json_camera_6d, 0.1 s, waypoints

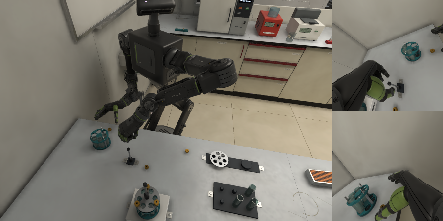R -345 51 1059, -19 89 -41, -98 -22 -1, 96, tips 15 -12 123, 21 106 124, 4 106 125, -13 107 122, -28 104 102. L -168 126 839, -3 74 67, 93 -22 28, 19, tips 15 -23 124, 16 -71 125, 7 -44 74, -10 -40 66, -21 -39 59. Base. Camera 824, 1 -73 -69
{"right": {"position": [-0.345, 0.051, 1.059], "rotation": [0.103, -0.395, -0.913, -0.976, -0.219, -0.015], "gripper": 0.096, "thumb": [0.015, -0.012, 0.123], "index": [0.021, 0.106, 0.124], "middle": [0.004, 0.106, 0.125], "ring": [-0.013, 0.107, 0.122], "little": [-0.028, 0.104, 0.102]}, "left": {"position": [-0.168, 0.126, 0.839], "rotation": [-0.358, -0.635, 0.684, 0.933, -0.222, 0.282], "gripper": 0.019, "thumb": [0.015, -0.023, 0.124], "index": [0.016, -0.071, 0.125], "middle": [0.007, -0.044, 0.074], "ring": [-0.010, -0.040, 0.066], "little": [-0.021, -0.039, 0.059]}, "base": [0.000, 0.000, 0.000]}

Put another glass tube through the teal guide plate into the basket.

{"right": {"position": [-0.345, 0.050, 1.059], "rotation": [0.105, -0.396, -0.912, -0.976, -0.216, -0.018], "gripper": 0.096, "thumb": [0.015, -0.012, 0.123], "index": [0.021, 0.106, 0.124], "middle": [0.004, 0.106, 0.125], "ring": [-0.013, 0.107, 0.122], "little": [-0.028, 0.104, 0.102]}, "left": {"position": [-0.114, 0.147, 0.822], "rotation": [-0.453, -0.604, 0.656, 0.891, -0.296, 0.344], "gripper": 0.020, "thumb": [0.015, -0.023, 0.124], "index": [0.016, -0.072, 0.125], "middle": [0.007, -0.044, 0.074], "ring": [-0.010, -0.040, 0.066], "little": [-0.021, -0.039, 0.060]}, "base": [0.000, 0.000, 0.000]}
